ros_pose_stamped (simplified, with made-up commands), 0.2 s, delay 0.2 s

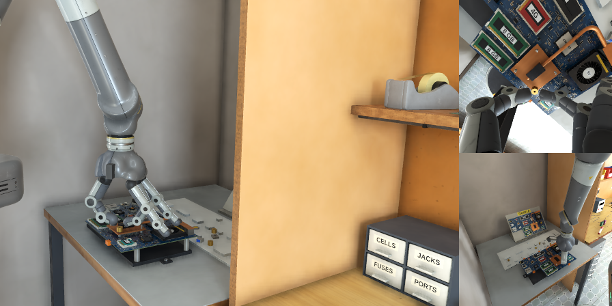R 371 -139 74, 0 0 -100, 26 -97 0, 13, tips 0 -20 157, 30 122 159, 0 17 160, -30 116 164. Base. Camera -464 -777 437, 90 40 -18, 41 -91 4
pose: {position: {x: 0.3705, y: -0.1391, z: 0.0737}, orientation: {x: -0.992, y: -0.129, z: 0.001, w: 0.002}}
gripper: {position: 0.0132}
thumb: {thumb_x: 0.0000, thumb_y: -0.0197, thumb_z: 0.1575}
index: {index_x: 0.0303, index_y: 0.1223, index_z: 0.1591}
middle: {middle_x: 0.0000, middle_y: 0.0168, middle_z: 0.1598}
ring: {ring_x: -0.0303, ring_y: 0.1162, ring_z: 0.1642}
base: {forward: 0.0000, left: 0.0000, turn_left: 0.000}

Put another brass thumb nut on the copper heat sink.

pose: {position: {x: 0.4302, y: -0.1193, z: 0.0891}, orientation: {x: -0.997, y: -0.080, z: -0.001, w: 0.002}}
gripper: {position: 0.0128}
thumb: {thumb_x: 0.0000, thumb_y: -0.0201, thumb_z: 0.1576}
index: {index_x: 0.0303, index_y: 0.1253, index_z: 0.1561}
middle: {middle_x: 0.0000, middle_y: 0.0169, middle_z: 0.1597}
ring: {ring_x: -0.0303, ring_y: 0.1211, ring_z: 0.1598}
base: {forward: 0.0001, left: 0.0000, turn_left: 0.000}
